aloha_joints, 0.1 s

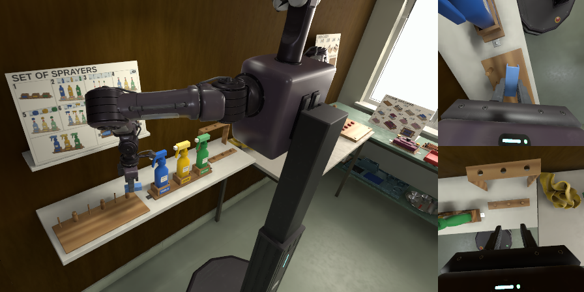R joints 103 71 -124 121 -62 -15 137, 413 -299 1053, 18 0 -98, -1 -100 0, 40. L joints 83 61 -121 97 -52 -9 12, 413 338 932, 1 0 -100, -92 39 -1, 24. Torso joints 920. Base. Camera -351 731 1691, 55 -65 -53, -70 -70 13
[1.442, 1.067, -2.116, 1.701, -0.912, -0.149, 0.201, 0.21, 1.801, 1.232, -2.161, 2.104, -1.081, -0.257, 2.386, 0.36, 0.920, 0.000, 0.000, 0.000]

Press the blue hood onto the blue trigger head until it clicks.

[1.584, 1.102, -2.112, 1.807, -1.048, -0.114, -0.008, 0.00, 1.802, 1.232, -2.161, 2.104, -1.082, -0.256, 2.386, 0.36, 0.919, 0.000, 0.000, 0.000]
